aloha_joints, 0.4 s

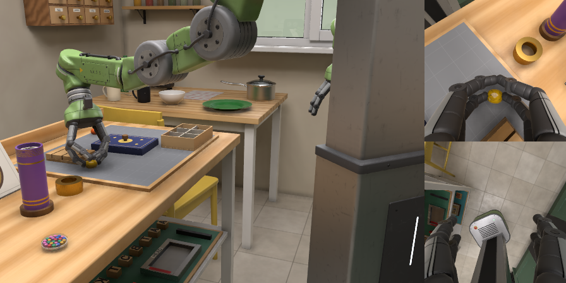R joints 16 -37 62 94 110 161 -153, 367 -271 105, 4 2 -100, -40 -91 -3, 126, tips 18 -74 147, 18 74 147, -18 74 147, -18 -74 147. L joints 32 19 37 36 91 163 -15, 395 465 39, -50 -4 -87, -9 100 0, 0, tips 18 8 141, 18 -3 139, -18 -19 146, -18 19 146. Torso joints 764. Base. Camera -620 578 377, 88 -38 -29, -40 -92 0
[0.564, 0.328, 0.647, 0.623, 1.596, 2.847, -0.258, 0.00, 0.018, 0.008, 0.141, 0.018, -0.003, 0.139, -0.018, -0.019, 0.146, -0.018, 0.019, 0.146, 0.278, -0.645, 1.081, 1.649, 1.917, 2.817, -2.674, 1.00, 0.018, -0.074, 0.147, 0.018, 0.074, 0.147, -0.018, 0.074, 0.147, -0.018, -0.074, 0.147, 0.764, 0.000, 0.000, 0.000]

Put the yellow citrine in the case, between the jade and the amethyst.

[0.583, 0.361, 0.607, 0.616, 1.603, 2.872, -0.213, 0.16, 0.018, 0.017, 0.144, 0.018, -0.014, 0.144, -0.018, -0.011, 0.143, -0.018, 0.010, 0.143, 0.277, -0.645, 1.081, 1.649, 1.917, 2.817, -2.673, 1.00, 0.018, -0.074, 0.147, 0.018, 0.074, 0.147, -0.018, 0.074, 0.147, -0.018, -0.074, 0.147, 0.764, 0.000, 0.000, 0.000]
